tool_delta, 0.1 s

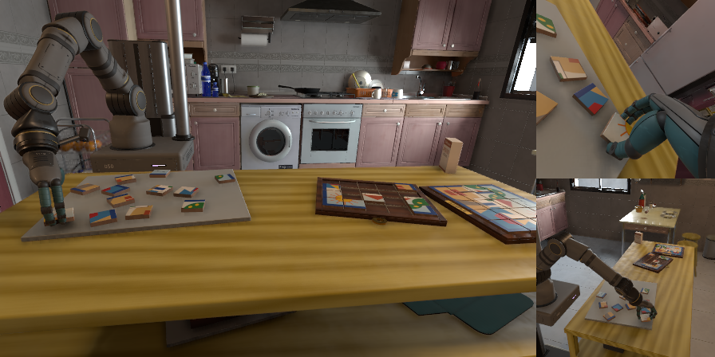R -379 242 475, 1 100 -1, 53 -1 -85, 41, tips 12 11 104, 18 64 105, 3 65 105. Base. Camera 1095, 1 33 94, 100 -2 0

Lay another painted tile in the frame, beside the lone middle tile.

R527503479498500511485t500505500i500496499m500499500 B500500500
